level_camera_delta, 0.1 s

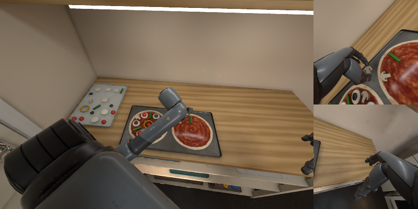R 446 358 129, 0 100 0, 71 0 71, 96, tips 17 -13 122, 29 106 123, 6 107 125, -18 107 121. L 100 528 429, 1 100 0, -32 0 -95, 13, tips 16 -26 123, 25 -68 125, 6 -44 66, -13 -41 60. Base. Head 38 48. Camera 1452, 0 74 67, 100 0 0

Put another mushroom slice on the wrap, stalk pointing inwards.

R500500500 L560500480500525499487t501494499i499506499m500500500r500499499 B500500500 E500500
